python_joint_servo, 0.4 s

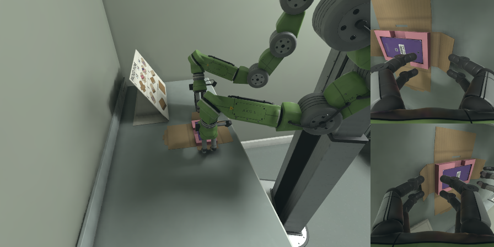R joints 9 3 10 95 102 -160 -30, 424 -132 57, -13 49 -86, -22 84 50, 31, tips 19 -23 146, 18 24 147, -18 24 147, -18 -26 147. L joints -5 -49 73 72 53 -109 -35, 385 95 51, 9 -32 -95, -24 91 -33, 60, tips 18 38 139, 18 -37 139, -18 -38 139, -18 40 139. Torso joints 814. Base. Camera 346 709 643, 15 -76 -63, -99 -15 -5
right.servo_j([0.150, 0.045, 0.173, 1.664, 1.783, -2.799, -0.527])
right.gripper.move(0.031)
right.move_thumb(0.019, -0.023, 0.146)
right.move_index(0.018, 0.024, 0.147)
right.move_middle(-0.018, 0.024, 0.147)
right.move_ring(-0.018, -0.026, 0.147)
left.servo_j([-0.080, -0.847, 1.274, 1.256, 0.924, -1.902, -0.606])
left.gripper.move(0.060)
left.move_thumb(0.018, 0.038, 0.139)
left.move_index(0.018, -0.037, 0.139)
left.move_middle(-0.018, -0.038, 0.139)
left.move_ring(-0.018, 0.040, 0.139)
torso.move(0.814)
base.move(0.000, 0.000, 0.000)

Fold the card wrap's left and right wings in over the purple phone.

right.servo_j([0.089, -0.003, 0.235, 1.686, 1.826, -2.817, -0.430])
right.gripper.move(0.032)
right.move_thumb(0.019, -0.024, 0.146)
right.move_index(0.018, 0.024, 0.146)
right.move_middle(-0.018, 0.024, 0.146)
right.move_ring(-0.018, -0.018, 0.145)
left.servo_j([-0.158, -0.824, 1.304, 1.232, 0.930, -1.909, -0.527])
left.gripper.move(0.058)
left.move_thumb(0.018, 0.036, 0.139)
left.move_index(0.018, -0.038, 0.139)
left.move_ring(-0.018, 0.036, 0.139)
